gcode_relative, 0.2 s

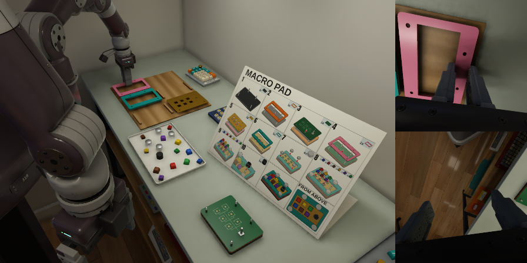R 326 -188 242, -1 0 -100, 30 95 0, 94. L 54 701 27, 0 -1 -100, -61 79 -1, 22. Base. Camera 501 -426 683, -10 77 -63, 99 12 -1

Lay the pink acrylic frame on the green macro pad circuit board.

T2 G91 G1 X0.3 Y0.1 Z7.7 A0.0 B0.0 C0.0 S0.0
